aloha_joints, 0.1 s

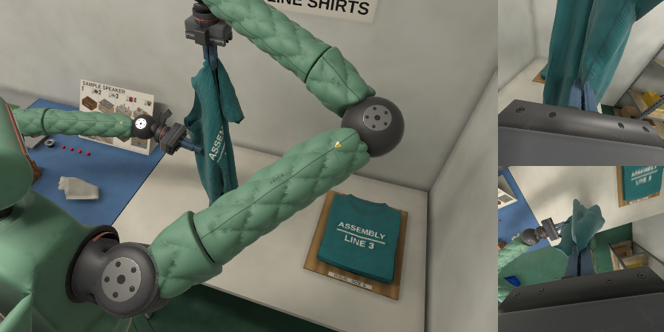R joints 121 46 -87 110 119 -105 -106, 636 -171 1542, 0 0 -100, -9 -100 0, 3. L joints 71 43 -85 119 -51 18 -57, 640 -98 1207, -1 -98 -18, -100 1 0, 3. Torso joints 847. Base. Camera -169 -562 2059, 66 23 -72, 33 -94 0
[1.236, 0.744, -1.477, 2.072, -0.882, 0.316, -0.999, 0.02, 2.107, 0.795, -1.514, 1.914, 2.076, -1.837, -1.853, 0.02, 0.847, 0.000, 0.000, 0.000]

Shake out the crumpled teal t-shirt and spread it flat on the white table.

[1.236, 0.744, -1.477, 2.072, -0.882, 0.316, -0.999, 0.00, 2.107, 0.795, -1.514, 1.914, 2.076, -1.837, -1.854, 0.00, 0.847, 0.000, 0.000, 0.000]
